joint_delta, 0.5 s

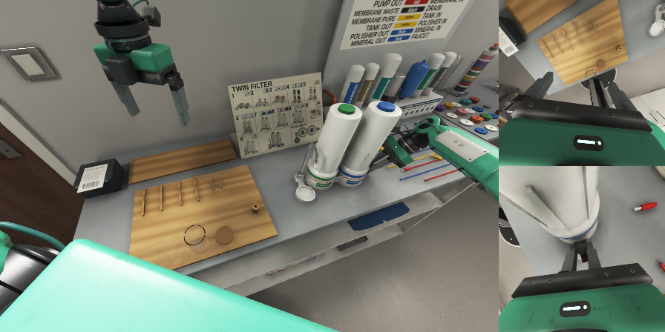R joints 80 31 -93 40 -54 83 -101, 752 -283 50, -14 55 -82, 97 24 0, 19. L joints -9 129 33 123 133 -84 46, 402 299 384, 0 0 -100, 0 -100 0, 110. Torso joints 662. Base. Head 17 47. Camera 131 23 593, 65 20 -73, 29 -96 0

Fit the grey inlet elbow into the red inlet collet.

R486484501474499497486481 L494503501495500501497500 B500500500 E499500
